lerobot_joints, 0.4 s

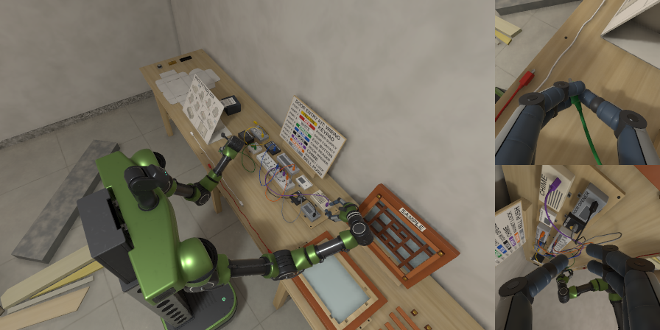R joints 18 53 67 70 -87 157, 742 -227 217, -2 70 -72, -78 -46 -42, 22, tips 0 -20 145, 12 19 147, -12 19 147. L joints 14 24 104 -38 -92 166, 536 484 83, -34 52 -79, 87 49 -6, 0, tips 0 10 144, 12 0 143, -12 -13 146. Torso joints 488. Base. Camera 69 -554 1360, 33 52 -79, 85 -53 0
{"right_j1.pos": 17.7, "right_j2.pos": 52.9, "right_j3.pos": 66.5, "right_j4.pos": 69.8, "right_j5.pos": -87.4, "right_j6.pos": 156.7, "right_grip.pos": 17, "right_thumb_x.pos": 0.0, "right_thumb_y.pos": -19.9, "right_thumb_z.pos": 145.3, "right_index_x.pos": 11.5, "right_index_y.pos": 18.7, "right_index_z.pos": 146.6, "right_middle_x.pos": -11.5, "right_middle_y.pos": 19.0, "right_middle_z.pos": 146.5, "left_j1.pos": 13.7, "left_j2.pos": 24.0, "left_j3.pos": 104.0, "left_j4.pos": -38.2, "left_j5.pos": -91.7, "left_j6.pos": 166.4, "left_grip.pos": 0, "left_thumb_x.pos": 0.0, "left_thumb_y.pos": 9.7, "left_thumb_z.pos": 144.2, "left_index_x.pos": 11.5, "left_index_y.pos": 0.3, "left_index_z.pos": 143.4, "left_middle_x.pos": -11.5, "left_middle_y.pos": -12.7, "left_middle_z.pos": 146.5, "t1.pos": 488.3, "forward.pos": 0.0, "left.pos": 0.0, "turn_left.pos": 0.0}

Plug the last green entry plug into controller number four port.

{"right_j1.pos": 17.7, "right_j2.pos": 52.9, "right_j3.pos": 66.5, "right_j4.pos": 69.8, "right_j5.pos": -87.3, "right_j6.pos": 156.7, "right_grip.pos": 17, "right_thumb_x.pos": 0.0, "right_thumb_y.pos": -19.7, "right_thumb_z.pos": 145.5, "right_index_x.pos": 11.5, "right_index_y.pos": 18.3, "right_index_z.pos": 146.7, "right_middle_x.pos": -11.5, "right_middle_y.pos": 19.1, "right_middle_z.pos": 146.5, "left_j1.pos": 13.7, "left_j2.pos": 22.2, "left_j3.pos": 118.7, "left_j4.pos": -25.5, "left_j5.pos": -89.2, "left_j6.pos": 166.9, "left_grip.pos": 0, "left_thumb_x.pos": 0.0, "left_thumb_y.pos": 3.2, "left_thumb_z.pos": 141.3, "left_index_x.pos": 11.5, "left_index_y.pos": 1.4, "left_index_z.pos": 142.2, "left_middle_x.pos": -11.5, "left_middle_y.pos": 1.3, "left_middle_z.pos": 140.6, "t1.pos": 488.4, "forward.pos": 0.0, "left.pos": -0.1, "turn_left.pos": 0.0}
